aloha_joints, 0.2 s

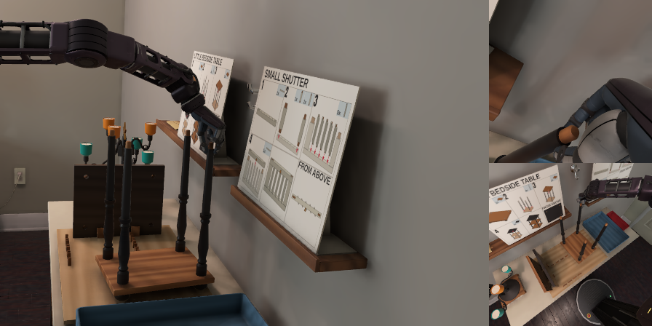R joints 99 20 -121 57 78 -51 66, 693 -154 411, -1 0 -100, 96 -29 -1, 4, tips 10 28 104, 13 52 105, 6 37 54, -8 34 49, -18 33 44. Torso joints 902. Base. Camera 271 -1473 707, 36 91 -23, 93 -35 9
[1.720, 0.343, -2.119, 0.993, 1.361, -0.888, 1.147, 0.05, 0.010, 0.028, 0.104, 0.013, 0.052, 0.105, 0.006, 0.037, 0.054, -0.008, 0.034, 0.049, -0.018, 0.033, 0.044, 0.902, 0.000, 0.000, 0.000]

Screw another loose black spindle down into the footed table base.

[1.698, 0.194, -2.156, 0.805, 1.397, -1.109, 1.441, 0.00, 0.014, 0.040, 0.100, 0.014, 0.041, 0.101, 0.006, 0.038, 0.053, -0.008, 0.035, 0.048, -0.018, 0.034, 0.043, 0.901, 0.000, 0.000, 0.000]
